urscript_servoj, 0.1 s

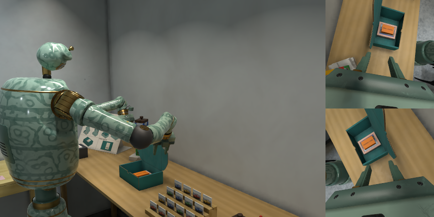R joints 56 53 -56 93 111 -84 -13, 513 -247 972, 15 46 -88, 92 -39 -4, 50. L joints 63 20 -43 62 112 -111 -33, 573 122 989, -6 -52 -85, -99 11 0, 50. Torso joints 388. Base. Camera -448 -1381 1459, 65 74 -17, 75 -66 -1
servoj([0.9806, 0.9175, -0.9716, 1.6166, 1.9307, -1.4599, -0.2188]) # right
rq_move(140) # right
servoj([1.1008, 0.3465, -0.7552, 1.0755, 1.9605, -1.9354, -0.5680]) # left
rq_move(138) # left
set_torso([0.388])
set_base([0.000, 0.000, 0.0000])

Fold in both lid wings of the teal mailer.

servoj([1.0210, 0.8963, -0.9308, 1.4513, 2.1138, -1.6039, -0.5359]) # right
rq_move(143) # right
servoj([1.0997, 0.3478, -0.7553, 1.0788, 1.9596, -1.9346, -0.5666]) # left
set_base([0.000, 0.000, -0.0002])
